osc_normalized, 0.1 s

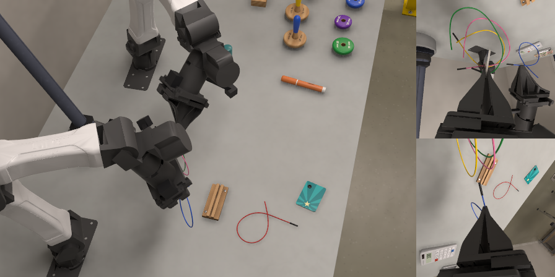R 290 -151 171, 40 12 -91, 72 57 39, 1. L 266 -21 180, -37 -63 -68, 65 -70 29, 2. Camera 544 -771 1278, -16 55 -82, 97 23 -4

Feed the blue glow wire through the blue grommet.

[-0.012, 0.044, 0.082, -0.025, -0.066, 0.077, 1.00, 0.000, 0.000, 0.000, 0.000, 0.000, 0.000, 1.00]
